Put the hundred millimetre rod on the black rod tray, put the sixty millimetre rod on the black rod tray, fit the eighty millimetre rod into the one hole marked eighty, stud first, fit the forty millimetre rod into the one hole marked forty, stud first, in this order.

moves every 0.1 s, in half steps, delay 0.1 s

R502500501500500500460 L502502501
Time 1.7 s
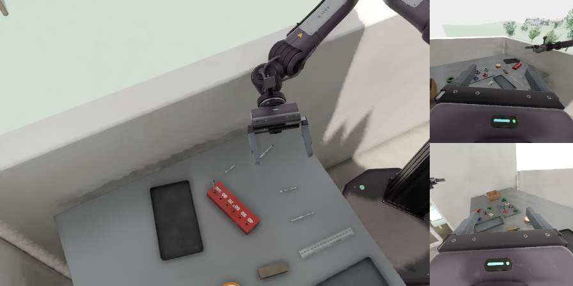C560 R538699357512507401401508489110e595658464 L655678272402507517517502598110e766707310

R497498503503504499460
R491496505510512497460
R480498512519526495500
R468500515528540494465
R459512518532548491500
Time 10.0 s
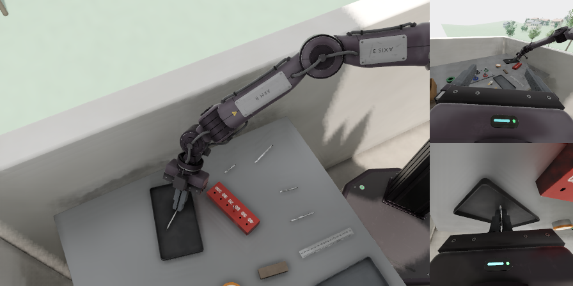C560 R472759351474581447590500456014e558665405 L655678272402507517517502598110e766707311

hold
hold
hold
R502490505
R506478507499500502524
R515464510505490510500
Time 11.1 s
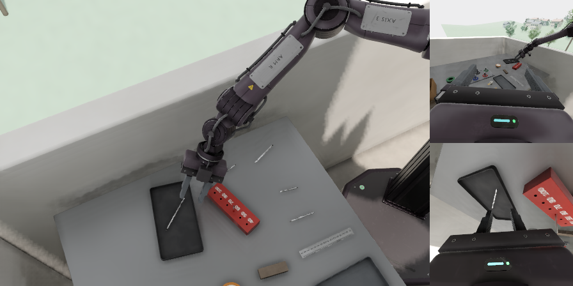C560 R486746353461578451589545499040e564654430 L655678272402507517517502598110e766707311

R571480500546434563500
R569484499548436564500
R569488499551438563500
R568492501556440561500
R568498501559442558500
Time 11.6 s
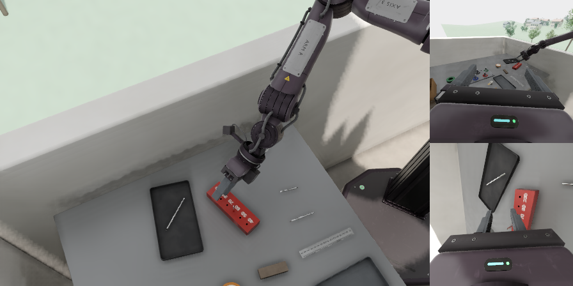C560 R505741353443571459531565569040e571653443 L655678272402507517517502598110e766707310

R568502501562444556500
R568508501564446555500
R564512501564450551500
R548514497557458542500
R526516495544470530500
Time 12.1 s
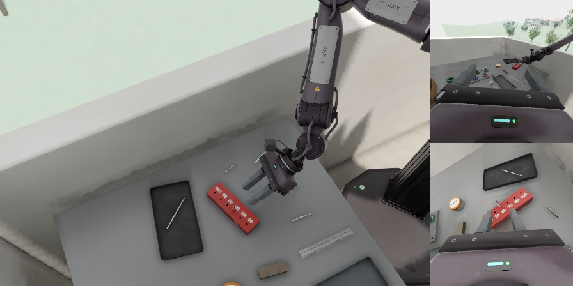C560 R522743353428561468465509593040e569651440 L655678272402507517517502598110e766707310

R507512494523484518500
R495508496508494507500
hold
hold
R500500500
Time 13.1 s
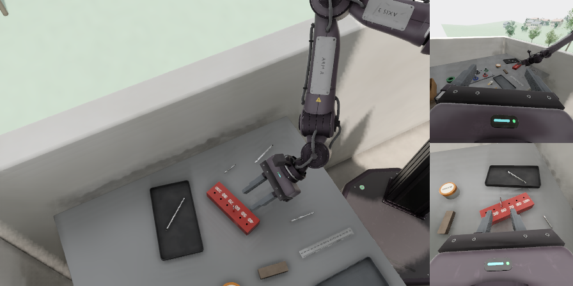C560 R518746350426560468461500592040e566653435 L655678272402507517517502598110e766707311

R458520481
R468516488
R485512494
R496506499
hold
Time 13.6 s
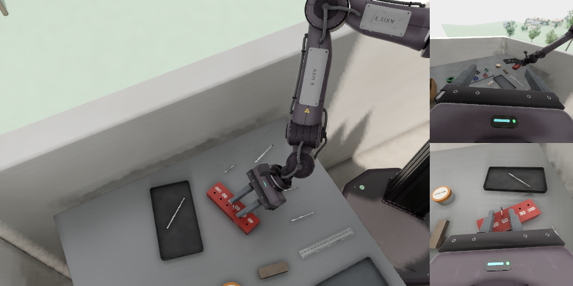C560 R511750347426560468461500592032e563655430 L655678272402507517517502598110e766707311

hold
R502500501500500500468
hold
hold
hold
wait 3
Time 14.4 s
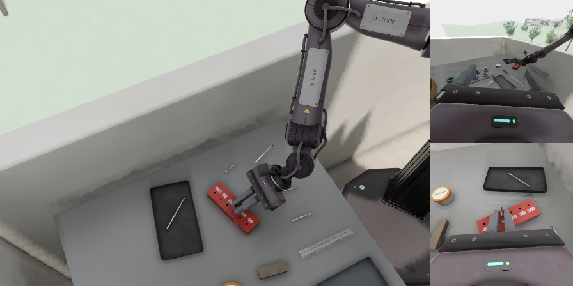C560 R511750347426560469461500592003e563655430 L655678272402507517517502598110e766707311

hold
hold
hold
hold
R501486503
R501472503
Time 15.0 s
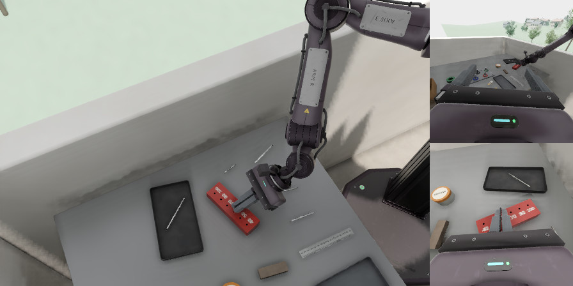C560 R511749347426560468461500592003e564655430 L655678272402507517517502598110e766707311

R501464503
R502462501
R500466500
R498476499495504496500
R489482496479516487500
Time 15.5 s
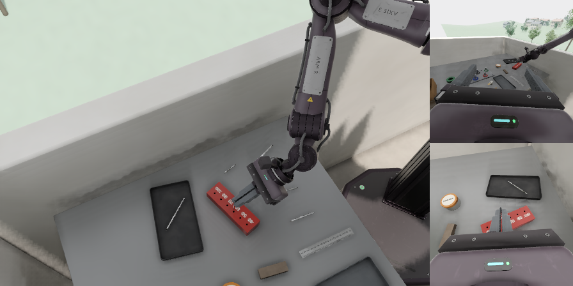C560 R511739347427560468462502592003e566653435 L655678272402507517517502598110e766707311

R479486494461532478500
R468498489445548465500
R461510485433560458500
R459518484430566455500
R458518486428568453500
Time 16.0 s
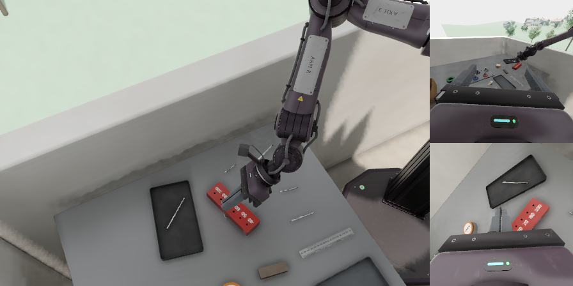C560 R501740343432566468515555582003e564654431 L655678272402507517517502598110e766707311

R458518486430570453500
R458518486432574454500
R458516486435576453500e484504459
R458516486437574454500e485502457
R457516483438576454500e488508454
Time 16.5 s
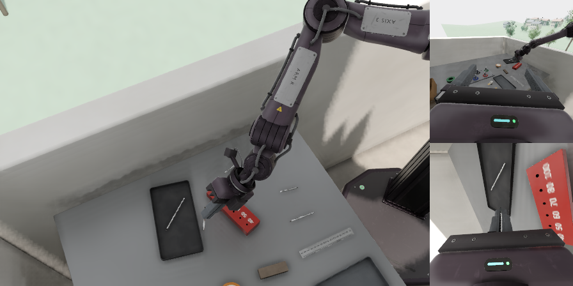C560 R489745339441573467577564503003e560655421 L655678272402507517517502598110e766707311

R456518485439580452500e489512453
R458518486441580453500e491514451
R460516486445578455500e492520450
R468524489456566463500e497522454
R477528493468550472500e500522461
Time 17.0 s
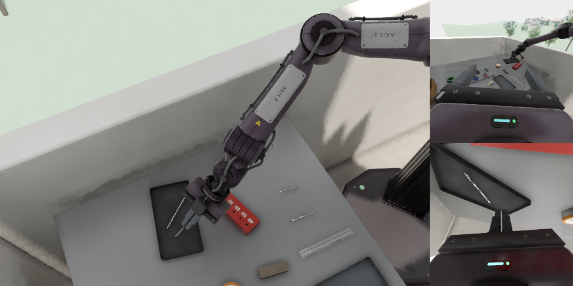C560 R477751335450580467563508423003e558660408 L655678272402507517517502598110e766708311

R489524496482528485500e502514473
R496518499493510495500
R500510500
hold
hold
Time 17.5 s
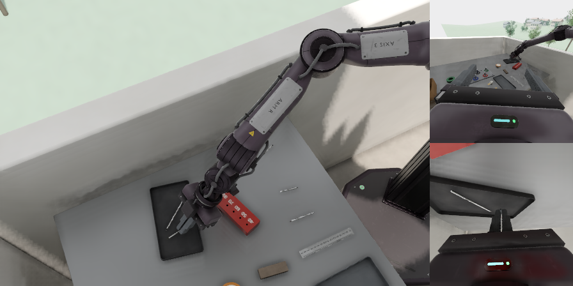C560 R476755334450580467556500417003e558663403 L655678272402507517517502598110e766707311

R501498503
R501500503
R502510501
R502520501
R502520501500502500500
R502516501500502500513
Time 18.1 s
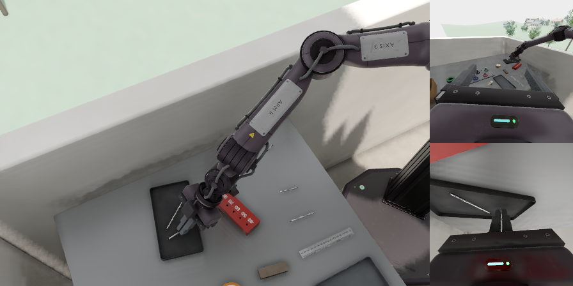C560 R475757334450580467556500417003e558664402 L655678272402507517517502598110e766707311

R502508501
hold
hold
hold
hold
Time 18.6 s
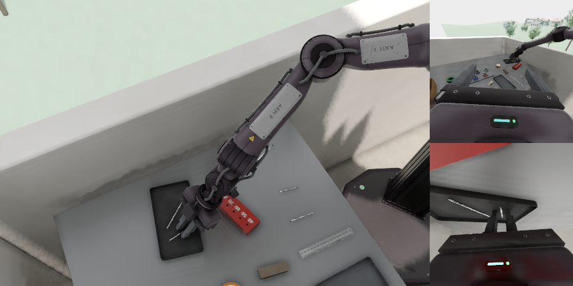C560 R476759334450580467555500417016e558665402 L655678272402507517517502598110e766707311

R502496501 L502496501
R502482501e500482500 L502484501e498482499
R502466501e501464498 L504468501e500464500
R502454501e500456500 L504456501e501456498
R502454501e499458502 L503454503e500458496
R501458503e500460500 L502458501e499460497
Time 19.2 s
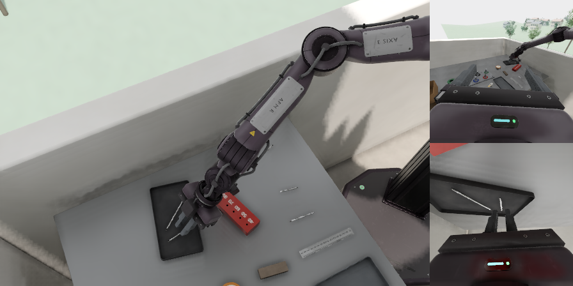C560 R476750334450580467555500417016e558656402 L655670272402507517517502598110e766699310

R502470501e500464494 L502470501e499462504
R502486501e500480494 L502486501e500478504
hold
hold
hold
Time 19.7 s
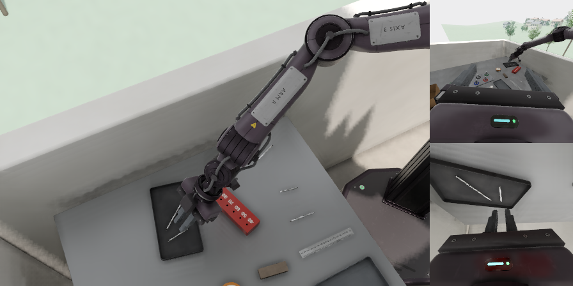C560 R476745334450580467555500417016e558651401 L655665272402507517517502598110e766694311

L503500503
hold
R505492504
R510482506500500500514
R521476519504498495500
R535476535510496491500
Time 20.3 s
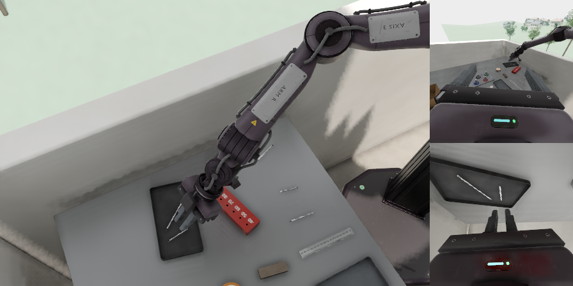C560 R477742335451581467556500417016e558649405 L655664272402507517517502598110e766694311

R556486554518496481500
R574504574525494473500
R581514583530492469500 L502502501
R586518588532492467500
R588518588531492465500
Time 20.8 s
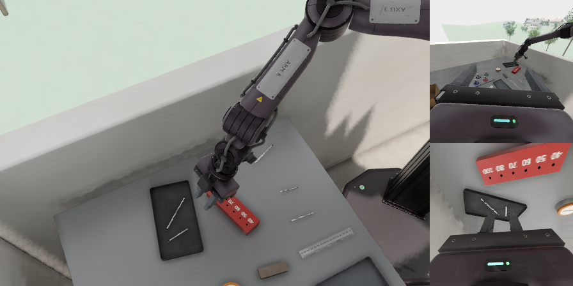C560 R497742355474596486562505421030e559644416 L655664272402507517517502598110e766694310

R587518590531492465500
R587518590532490463500
R588520588530490462500e497498492
R586520588528492462500e498496488
R583518584527492465500e497504490
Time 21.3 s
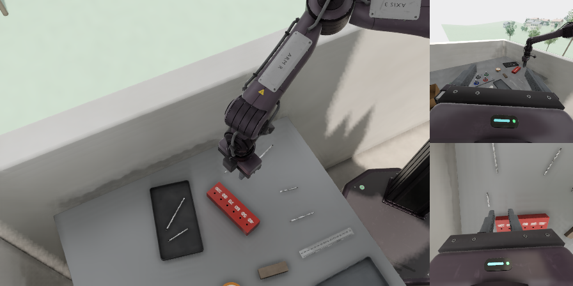C560 R518747377505599510569504428030e559643417 L655664272402507517517502598110e766694310

R569524570522494472500
R550530552515496478500
R528528528507498488500
R511520511
R503510503
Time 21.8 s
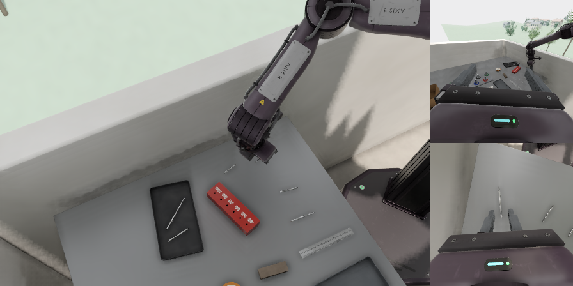C560 R532753391523594524573500431030e559645415 L655664272402507517517502598110e766694310

hold
hold
R502502501
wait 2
R502504501
hold
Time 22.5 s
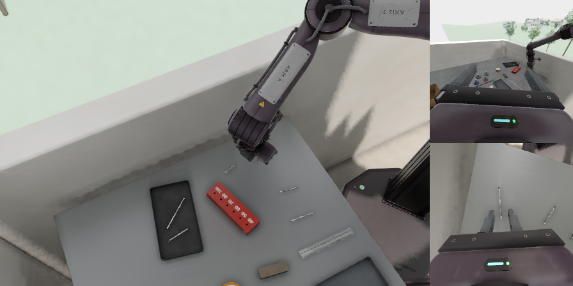C560 R532754391523594524573500431030e559645415 L655664272402507517517502598110e766694310

hold
hold
R502510505
R503522508503500499500
R504530506
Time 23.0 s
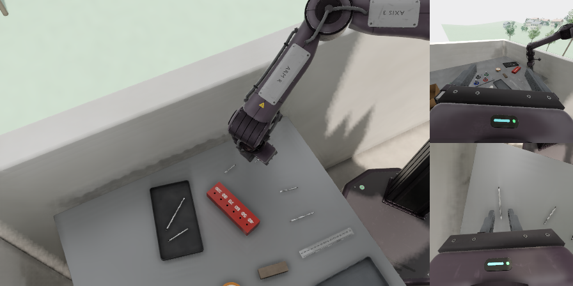C560 R532756391523594524572500431030e559647413 L655664272402507517517502598110e766694310

R502530505500500500500
R502520505
R501512503
hold
hold
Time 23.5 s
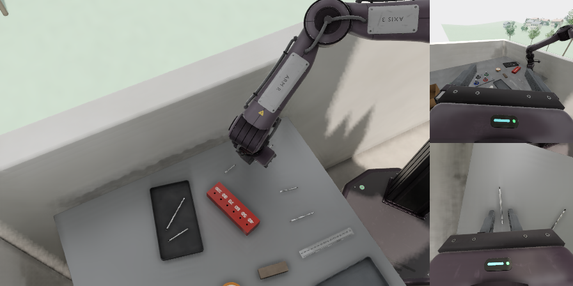C560 R532761392524594525572500431030e559648411 L655664272402507517517502598110e766694310

R502506501500500500470
hold
hold
hold
hold
hold
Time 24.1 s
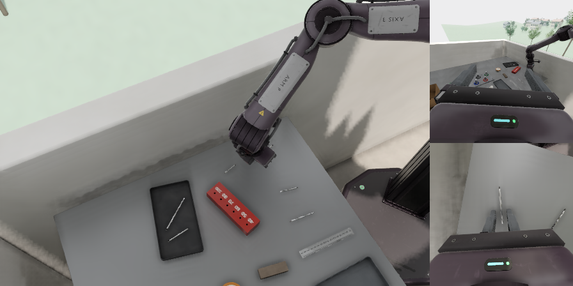C560 R532761392524594525572500431004e559648411 L655664272402507517517502598110e766694310

hold
hold
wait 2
R502496501
R500486500499500502500
R495472491499504513500
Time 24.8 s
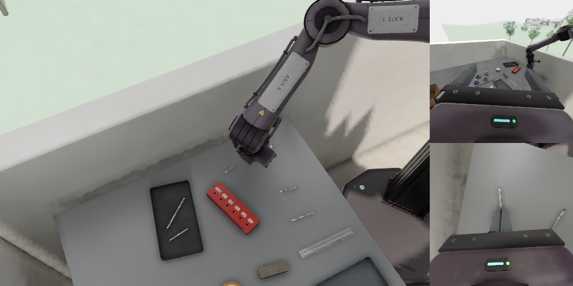C560 R532759392523594525572500431003e559648413 L655665272402507517517502598110e766694310

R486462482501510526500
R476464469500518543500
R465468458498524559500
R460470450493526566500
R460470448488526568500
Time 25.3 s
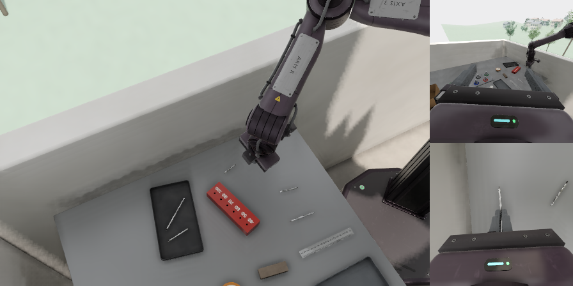C560 R524750382485596523552527419003e561643422 L655664272402507517517502598110e766694310

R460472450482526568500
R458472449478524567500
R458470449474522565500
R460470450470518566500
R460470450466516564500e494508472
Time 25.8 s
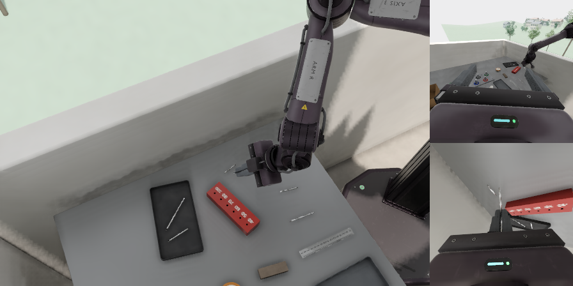C560 R512741368433573513513529405003e560644420 L655664272402507517517502598110e766694310

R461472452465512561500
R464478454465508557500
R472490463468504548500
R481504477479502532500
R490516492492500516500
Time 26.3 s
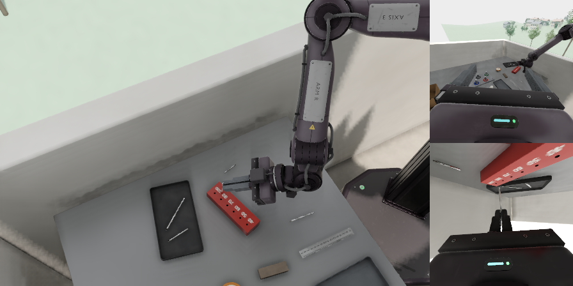C560 R503737357407537504497501400003e559647411 L655664272402507517517502598110e766694311

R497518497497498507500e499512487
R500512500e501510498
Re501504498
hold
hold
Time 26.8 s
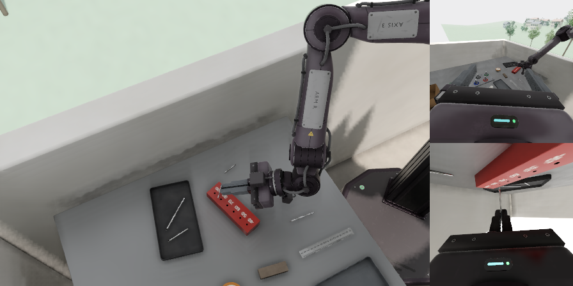C560 R503739356406534502497500400003e558649409 L655664272402507517517502598110e766694311

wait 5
R501500503
hold
hold
hold
R502500501500500489500
R502500501498502482500
R501498503498502482500
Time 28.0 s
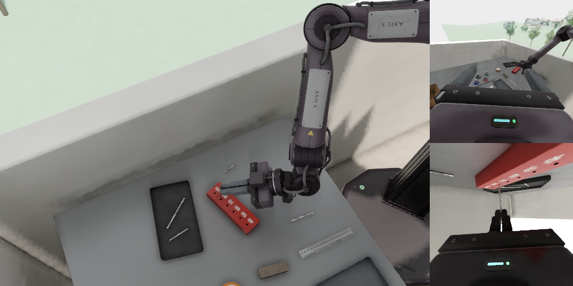C560 R503739356408539503497500400003e559649413 L655664272402507517517502598110e766694311

R502500501499500487500
R500500500501500492500
hold
hold
hold
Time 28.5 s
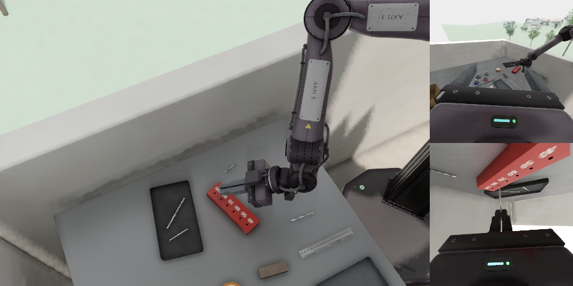C560 R503739356412547503497500400003e559648415 L655664272402507517517502598110e766694311

hold
R502502501499500502500
R502504501499500504500
R501508503
R504510501
R502512501
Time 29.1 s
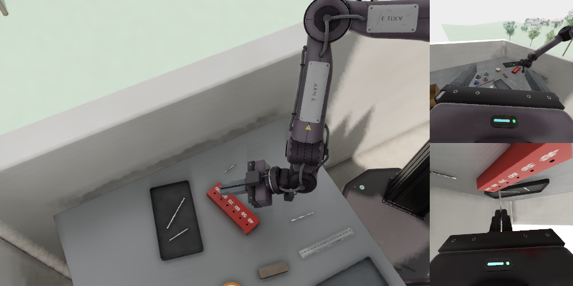C560 R503741356411546503497500400003e559649414 L655664272402507517517502598110e766694311

R502512501
R501510503
R501510503
R502512501
R502514501
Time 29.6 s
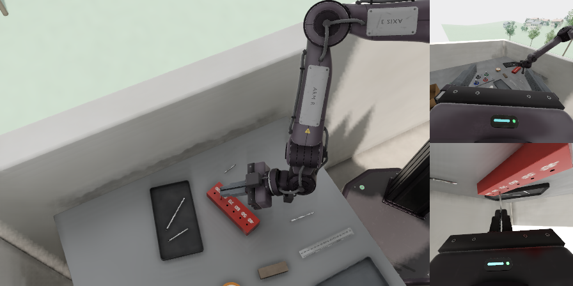C560 R503743356411546503497500400003e559650412 L655664272402507517517502598110e766694311

R502512501
R501510503
hold
R502502501
hold
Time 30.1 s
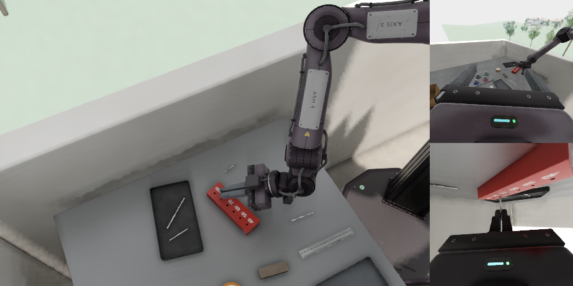C560 R503745356411545503497500400003e559651411 L655664272402507517517502598110e766694311

hold
R502502501500500500512
hold
hold
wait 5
R506492502
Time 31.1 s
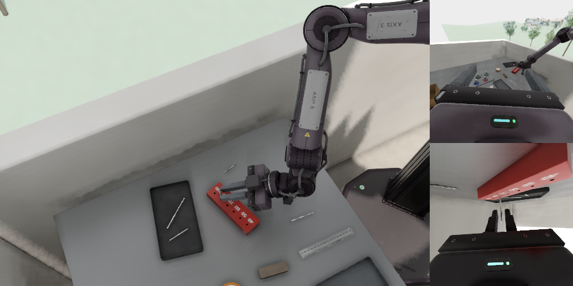C560 R503745356411545503497500400015e559651411 L655664272402507517517502598110e766694311

R512484503503498499515
R516480504515492495500
R517480507530486490500
R513488511549474480500
R507500516566464474500
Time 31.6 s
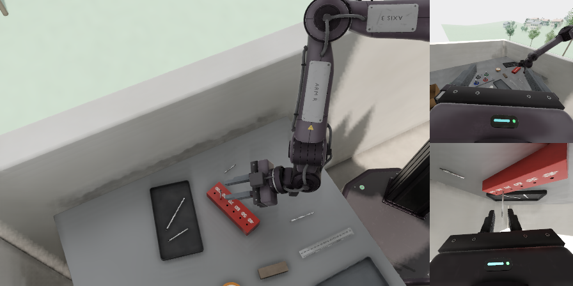C560 R506741358416555504514528405030e559648416 L655664272402507517517502598110e766694311

R503506519572456470500
R503508519573450468500
R503508519569446467500
R503508519567444466500
R502508518563440465500
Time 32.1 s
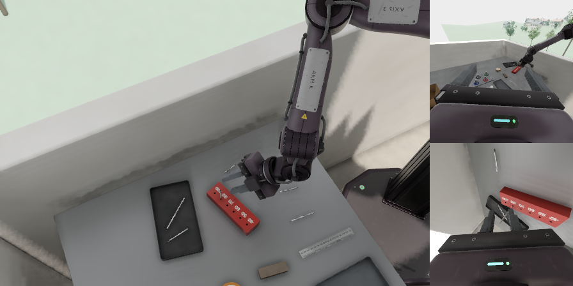C560 R507743362432573508562563453030e560645418 L655664272402507517517502598110e766694311

R502508518560436463500
R503508519555432464500
R503508519551428464500
R502506518546426464500
R503508519543426461500
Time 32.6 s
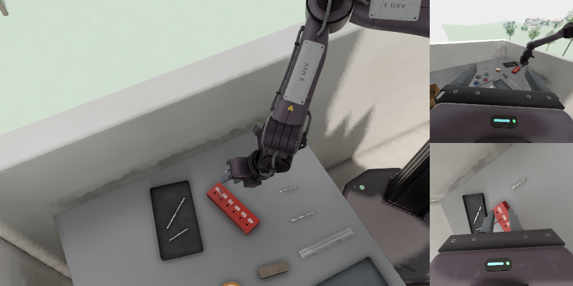C560 R507745367454588512585539535030e560643418 L655664272402507517517502598110e766694311

R504508517537424461500
R504506517532420461500e495494481
R503508519529418460500
R502506518524418460500
R503508519518416460500
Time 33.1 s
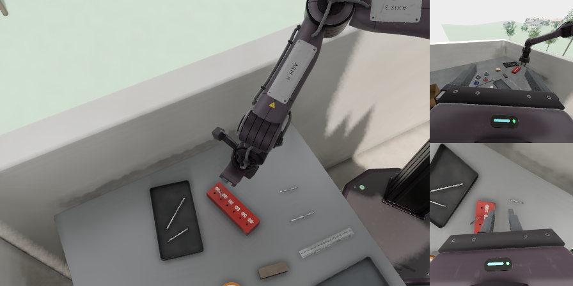C560 R508747372481597515540493592030e558642413 L655664272402507517517502598110e766694311

R503506519514416458500
R504506517510416459500
R504508517503416458500
R503510519499416459500
R503510520496422460500e504516424
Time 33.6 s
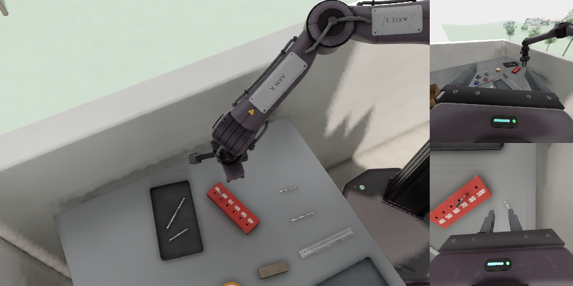C560 R509749376508598517457488589030e557645400 L655664272402507517517502598110e766694311

R501518520495442470500
R496522516494464483500
R497522514497482492500
R498516510
R500510506
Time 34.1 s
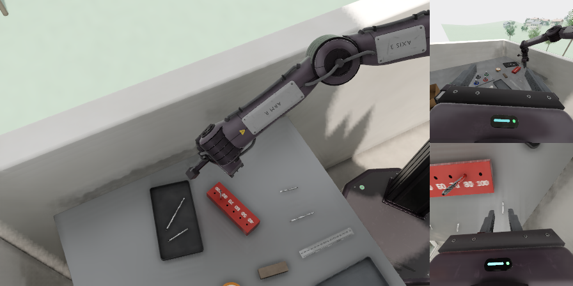C560 R508754380518597517430500571030e559651389 L655664272402507517517502598110e766694311

hold
hold
hold
R503512503
R507524505503502499500
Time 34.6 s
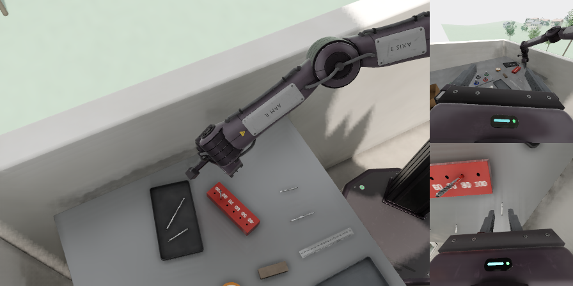C560 R508755380518597517430500571030e559652388 L655664272402507517517502598110e766694311

R507530505
R503528503
R502520505
R501512503
R502506501
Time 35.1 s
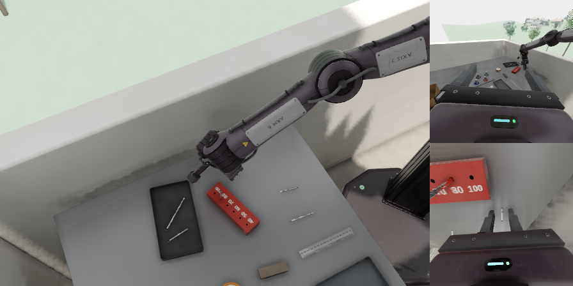C560 R508761381519596518431500572030e561659384 L655664272402507517517502598110e766694310

hold
hold
R502504501500500500470
hold
hold
hold
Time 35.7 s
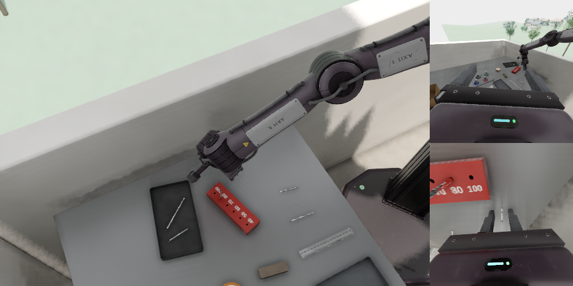C560 R508761381519597518431500572015e562659384 L655664272402507517517502598110e766694311

hold
hold
R501504503
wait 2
R501496503
R504486501499500502500
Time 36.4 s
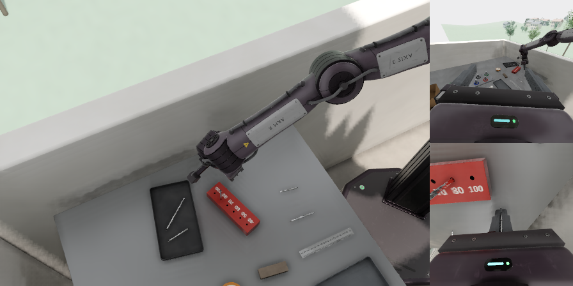C560 R508761381519596518431500572003e561658384 L655664272402507517517502598110e766694310

R507474494491500505500
R509468482480498512500
R511472468469496518500e493454633
R512478458463494524500
R510480452459494529500
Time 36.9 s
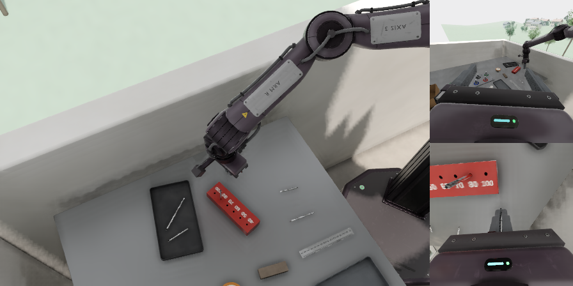C560 R510754376507600502429504570003e559646413 L655664272402507517517502598110e766694311

R516482444453494533500
R520482439447492535500
R522480438446492539500
R522482438447492542500
R522482438447494542500
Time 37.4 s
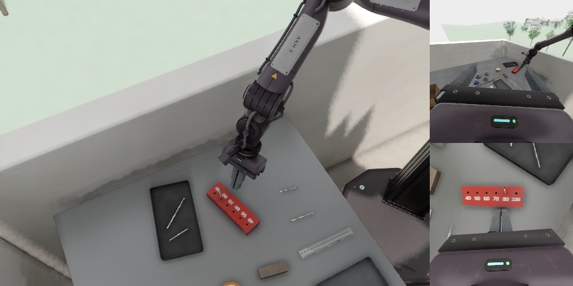C560 R514748358472584454421508561003e566639435 L655664272402507517517502598110e766694310

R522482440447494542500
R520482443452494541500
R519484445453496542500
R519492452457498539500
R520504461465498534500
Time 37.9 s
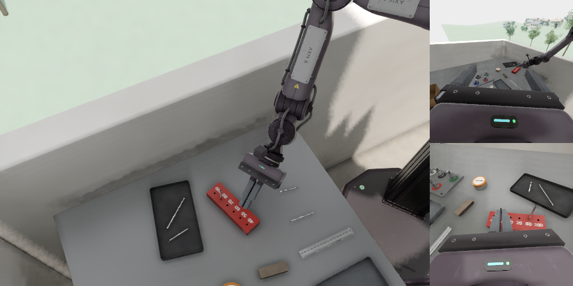C560 R517742343451545426418503557003e563647426 L655664272402507517517502598110e766694310

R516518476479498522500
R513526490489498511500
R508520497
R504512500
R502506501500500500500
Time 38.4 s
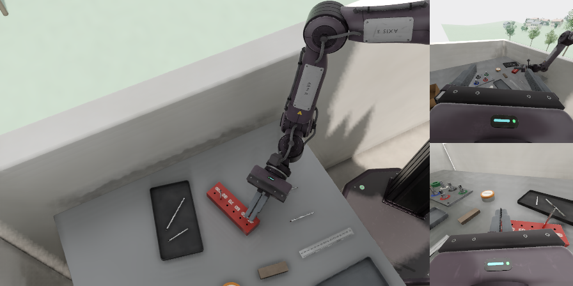C560 R519745338446527420417499556003e562657417 L655664272402507517517502598110e766694310

R502504501
hold
hold
R500500500489500506500
R499500497480500512500
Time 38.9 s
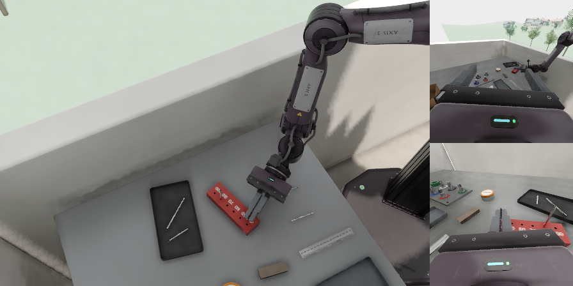C560 R519746338446523419417500556003e562660416 L655664272402507517517502598110e766694311

R501502496480500512500
R501500498486500509500e515542489
R502500501491500505500
hold
hold
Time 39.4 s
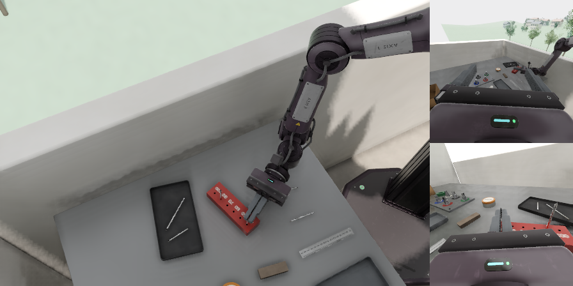C560 R519746337445510417417501556003e565669412 L655664272402507517517502598110e766693311

R501502503
hold
R501502503
R501504503502500501500
R502508501
R500510500
